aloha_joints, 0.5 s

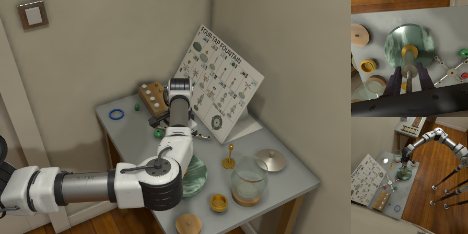R joints 37 94 -96 95 -87 83 -129, 771 90 163, 0 0 -100, -11 99 0, 32. Torso joints 662. Base. Camera 317 -633 1063, 38 63 -67, 85 -52 0
[0.653, 1.645, -1.681, 1.659, -1.511, 1.457, -2.249, 0.29, 0.662, 0.000, 0.000, 0.000]

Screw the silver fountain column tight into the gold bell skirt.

[0.654, 1.645, -1.680, 1.659, -1.511, 1.456, -2.258, 0.20, 0.662, 0.000, 0.000, 0.000]
